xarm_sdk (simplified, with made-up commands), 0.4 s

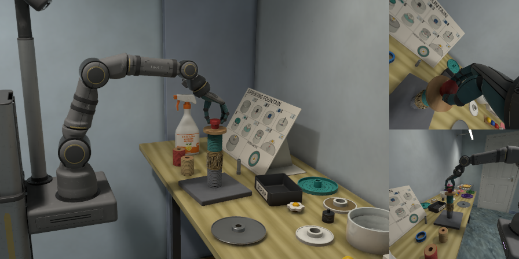R 555 -6 274, -1 0 -100, 99 -13 -1, 32, tips 13 18 104, 18 63 105, 3 62 105. Base. Camera -49 -1522 722, 31 91 -28, 94 -33 0
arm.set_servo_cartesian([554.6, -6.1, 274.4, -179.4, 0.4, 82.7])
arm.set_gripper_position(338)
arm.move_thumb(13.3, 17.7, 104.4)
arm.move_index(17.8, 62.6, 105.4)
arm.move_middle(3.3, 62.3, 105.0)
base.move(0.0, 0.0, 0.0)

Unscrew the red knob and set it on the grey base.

arm.set_servo_cartesian([556.1, -7.3, 275.5, -180.0, 0.3, 141.4])
arm.set_gripper_position(185)
arm.move_thumb(13.5, 32.2, 101.5)
arm.move_index(17.6, 50.4, 103.3)
arm.move_middle(3.5, 56.2, 103.9)
